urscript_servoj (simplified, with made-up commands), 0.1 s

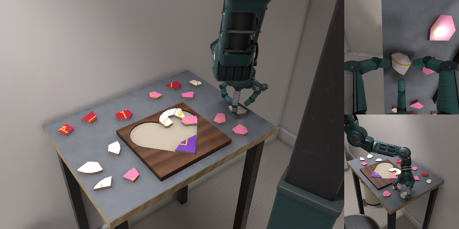R joints 60 14 64 -41 -71 -95, 215 -370 25, 0 0 -100, 69 72 0, 55, tips 0 -36 142, 31 18 141, -31 18 142. Torso joints 829. Base. Camera -137 568 731, 44 -66 -61, -83 -55 0
servoj([1.0480, 0.2505, 1.1216, -0.7115, -1.2372, -1.6606])
rq_move(159)
set_thumb([0.000, -0.036, 0.142])
set_index([0.031, 0.018, 0.141])
set_middle([-0.031, 0.018, 0.142])
set_torso([0.829])
set_base([0.000, 0.000, 0.0000])

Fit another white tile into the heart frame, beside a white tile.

servoj([1.0512, 0.2689, 1.0449, -0.7256, -1.1912, -1.6219])
set_base([0.000, 0.000, 0.0004])
